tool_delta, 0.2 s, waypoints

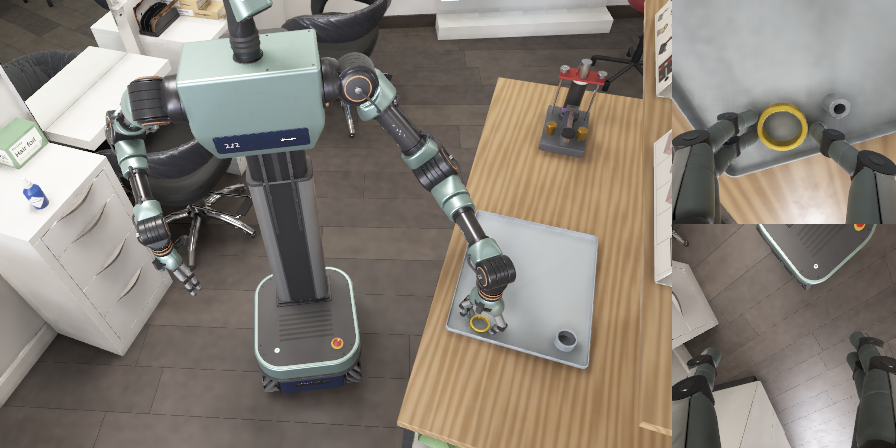R -565 1313 908, 0 100 0, 82 0 -57, 126, tips 0 -75 146, 12 74 147, -12 74 147. L 309 1267 701, 0 100 0, 73 0 -69, 52, tips 0 35 146, 12 -34 147, -12 -34 146. Base. Camera 2129, -5 77 64, 100 6 0

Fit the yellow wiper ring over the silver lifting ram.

Rt500500500i500500500m500500500 L500500501500500500495t500495500i500504500m500504500 B500500500
